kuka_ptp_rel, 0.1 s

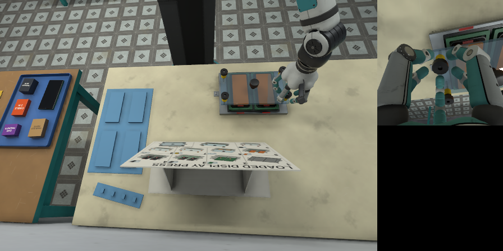R joints -40 51 85 0 44 -165, 528 394 82, 0 0 -100, -91 -42 0, 44, tips 0 -30 147, 29 -9 147, 18 24 146, -18 24 146, -29 -10 147. Torso joints 780. Base. Camera 930 109 739, -39 -10 -92, -3 99 -10

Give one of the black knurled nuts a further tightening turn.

GRIP(43.9)
